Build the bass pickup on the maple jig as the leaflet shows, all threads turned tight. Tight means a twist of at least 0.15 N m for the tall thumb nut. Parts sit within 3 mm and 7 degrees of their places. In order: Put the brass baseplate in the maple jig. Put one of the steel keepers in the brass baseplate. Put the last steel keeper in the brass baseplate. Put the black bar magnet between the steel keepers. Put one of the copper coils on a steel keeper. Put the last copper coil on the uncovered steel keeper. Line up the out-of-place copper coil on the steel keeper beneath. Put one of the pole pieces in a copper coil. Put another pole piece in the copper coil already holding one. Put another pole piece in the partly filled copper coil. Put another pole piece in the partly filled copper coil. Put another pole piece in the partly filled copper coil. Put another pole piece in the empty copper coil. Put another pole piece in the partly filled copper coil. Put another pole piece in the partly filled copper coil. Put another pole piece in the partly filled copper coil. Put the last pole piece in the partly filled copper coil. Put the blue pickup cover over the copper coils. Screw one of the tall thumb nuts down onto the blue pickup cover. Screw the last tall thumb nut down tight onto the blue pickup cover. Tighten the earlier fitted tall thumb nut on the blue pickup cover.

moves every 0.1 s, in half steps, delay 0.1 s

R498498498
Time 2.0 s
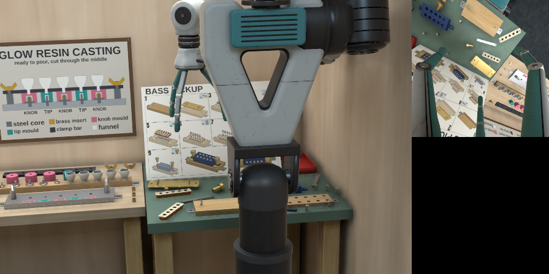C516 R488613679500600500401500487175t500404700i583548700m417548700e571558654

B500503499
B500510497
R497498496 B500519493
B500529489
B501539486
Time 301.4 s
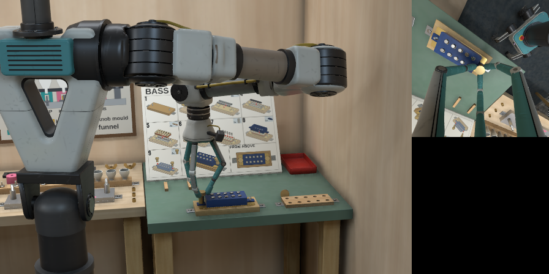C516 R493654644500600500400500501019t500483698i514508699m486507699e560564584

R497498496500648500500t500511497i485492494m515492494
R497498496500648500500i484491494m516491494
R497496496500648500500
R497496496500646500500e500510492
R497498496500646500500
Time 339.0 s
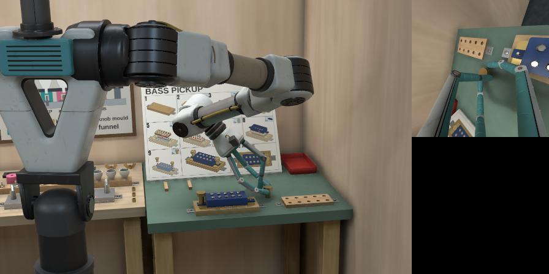C516 R541658664568572489430569519043t500528681i524514699m475514699e545573605

hold
hold
Ri500501500
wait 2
R498480498
R498464498
R498454498
R498458498
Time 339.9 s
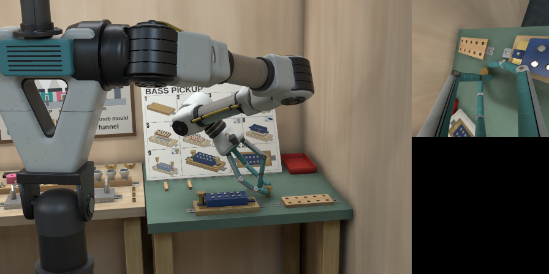C516 R541655665568572489430569519044t500528681i524515699m475515699e546572605

R500470498
R500482498
hold
hold
hold
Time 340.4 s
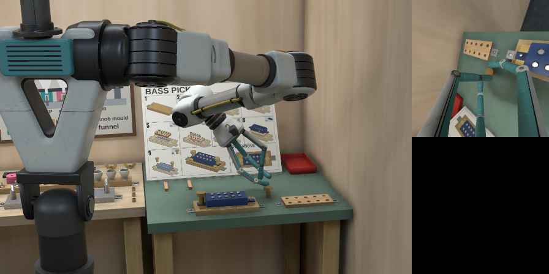C516 R541651664568572489430569519044t500528681i524515699m475515699e547570604

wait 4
R498498498494494503500t500456518i494496500m506496500
R498498498491490508500i496497500m504497500
R498496498488484510500t500460512m503498500
R500496498484478513500t500484502
R500496498477468521500t500492501
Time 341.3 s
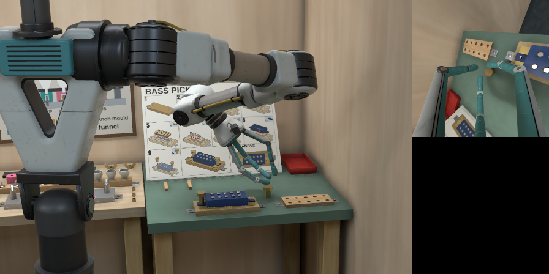C516 R541651665566575489426567511032t500481699i520512699m479512699e548569603

R502496498468456526500e524472475
R502496498464446533500
R502496500462438536500
R502498498464434537500
R502496500466432537500
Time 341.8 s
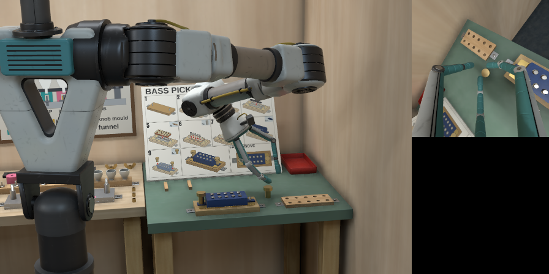C516 R541652665551585492418546466035t500476700i520512699m479512699e553563598

R502496498471430538500
R502496500473428538500
R502496498476426537500e526476456
R502498498478424535500
R502498498482422534500
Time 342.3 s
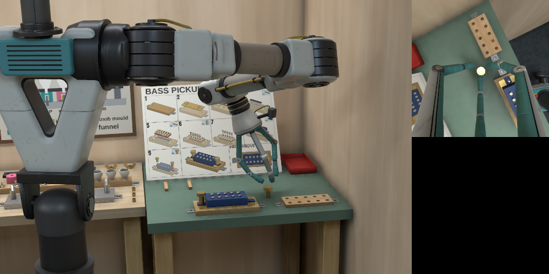C516 R540653665531595495438516423035t500476700i520512699m479512699e558559590

R502500500486422533500
R502498500490422534500
R504500497492424532500
R502498498495432529500
R502498498498442523500
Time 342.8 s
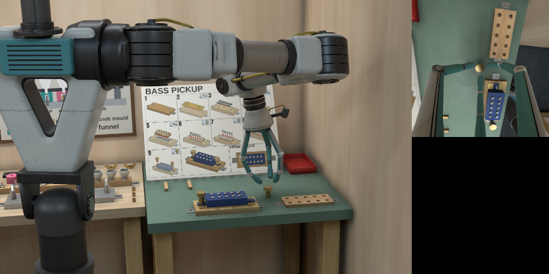C516 R540653665511599498484500401035t500476700i520512699m479512699e561557583

R500498500499458516500
R500498498500472510500
R498498498501482508500
R498498498501486506500
R498498498501486506500
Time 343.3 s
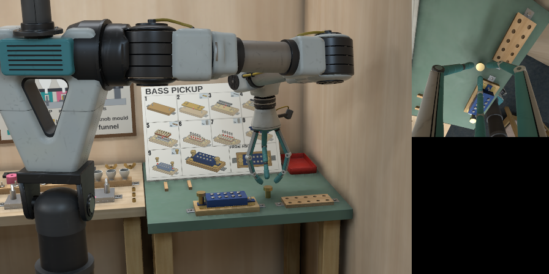C516 R539654665502600499506499400035t500476700i520512699m479512699e562557580

R498498498501488506500
R498498498501492504500
hold
R500496498500498500500
hold
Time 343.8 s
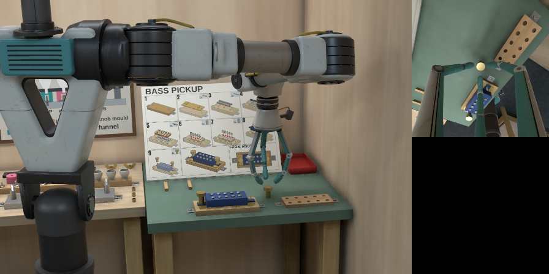C516 R539654665500600500512500401035t500476700i520512699m479512699e562557579

hold
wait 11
R497512496
R497526496e497506507
R497534496e497506507
R498530498
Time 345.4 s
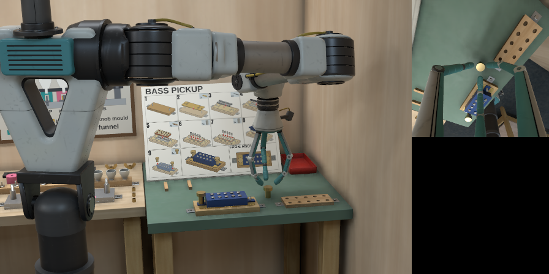C516 R540657665500600500512500401035t500476700i520512699m479512699e562557580

R496518499
hold
hold
hold
hold
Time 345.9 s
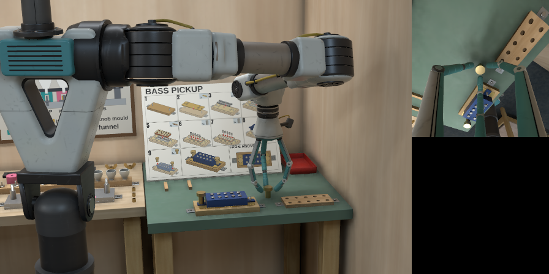C516 R539660665500600500512500401035t500476700i520512699m479512699e562558581

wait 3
Rt500505500i497498500m504498500
hold
Rt500505500i497498500m504498500
Rt500504500i497498500m504498500
Rt500501500i500501500m500500501
Rt500505499i495497499m505497499
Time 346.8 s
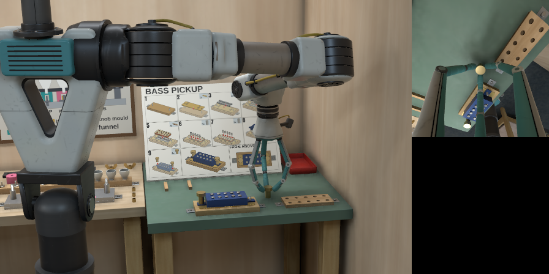C516 R539660665500600500512500401024t500482700i517510699m484509700e562558581

Rt500509497i490494497m510494496
Ri489494497m511494496
Ri490494497
hold
hold
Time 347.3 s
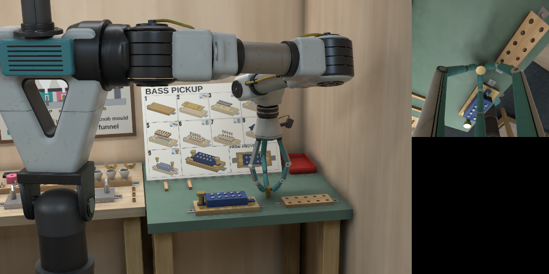C516 R539660665500600500512500401020t500485699i515509699m486508699e562558581

hold
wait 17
R498476498t500508497i488492495m512494496
R493454495t500512496i484490493m516492494
R477436474500498500500i483489493m517491494
R457434447500494500500
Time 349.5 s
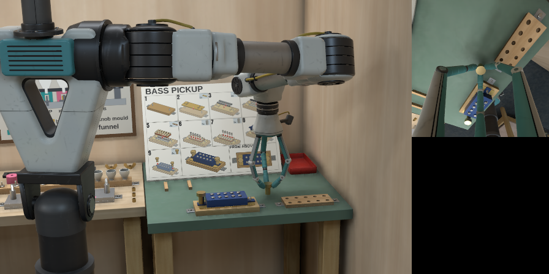C516 R538653664500600500512500401019t500485698i514509698m486508699e563556579

R439452424500492498500
R431474415500490498500
R439496426
R453510444498494500500
R471510467
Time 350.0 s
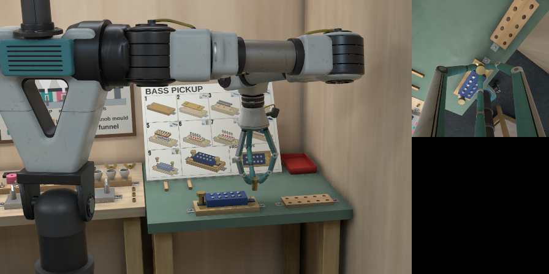C516 R527650650501600500518500402019t500485698i514509698m486508699e565555570

hold
hold
hold
hold
hold
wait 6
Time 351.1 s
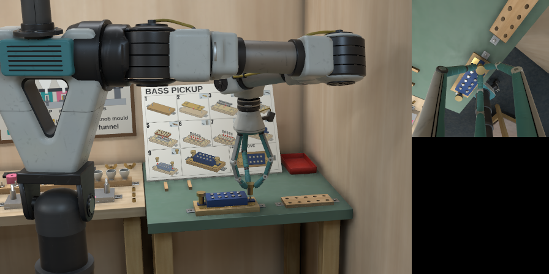C516 R526651649501600499518499402019t500485698i514509698m486508699e565555569

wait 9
R497502496502500500500
R497508496
R497510496
R498510498
R498510500
R498510498
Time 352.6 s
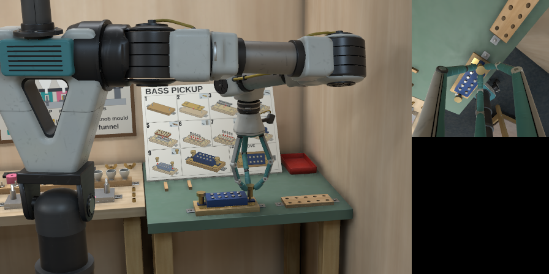C516 R526653648501600500518500402019t500485698i514509698m486508699e565556569

hold
hold
hold
hold
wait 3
R498498498500546500500e500496500
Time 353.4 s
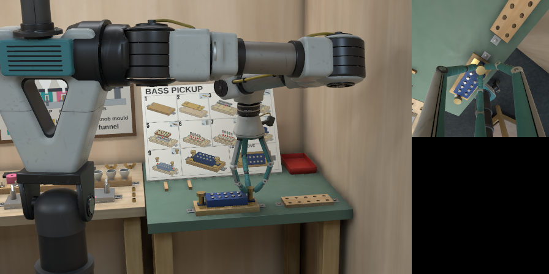C516 R526654648501600500518500402019t500485698i514508698m486508699e565556569

R498498498500592502500
R498498498500630502500
R498498498500644500500i482491493m515490494
R498498498500650500500
R498498498500652500500e501502496
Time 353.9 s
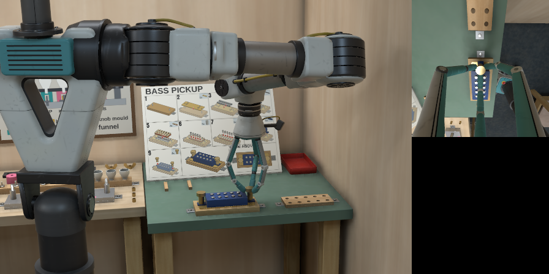C516 R526654648500600500435500424019t500485698i514509698m486508699e565557569

R498498498502652500500
R498498498500652500500
R496498499500650500500
R496500499500650500500e500500500
R496498499500650500500
